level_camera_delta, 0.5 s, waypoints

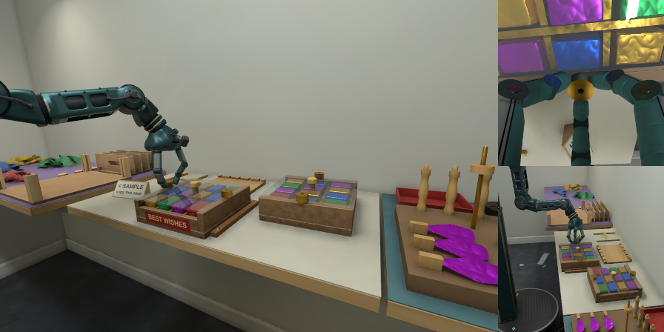R -249 177 660, 0 100 0, -89 0 -45, 27, tips 0 -22 153, 19 11 153, -19 11 153. Base. Camera 261, -1 21 98, 100 4 0

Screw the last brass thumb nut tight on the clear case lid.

R500501501500606500482t500514494i484491492m516490492 B500500500
